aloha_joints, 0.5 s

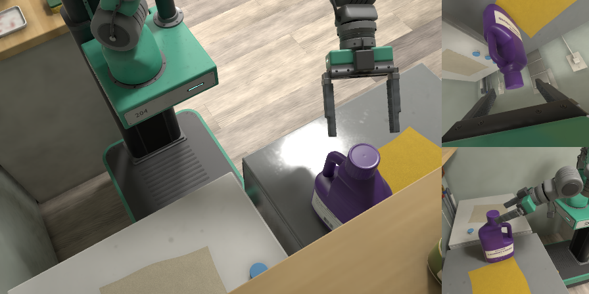R joints -52 21 30 53 72 28 16, 631 264 302, 75 -39 -53, 46 89 0, 101. Torso joints 530. Camera 933 -140 1007, -49 20 -85, 49 87 -8
[-0.913, 0.369, 0.529, 0.923, 1.251, 0.496, 0.281, 0.92, 0.530]

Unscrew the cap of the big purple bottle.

[-0.817, 0.400, 0.555, 0.916, 1.146, 0.455, 0.324, 0.67, 0.530]
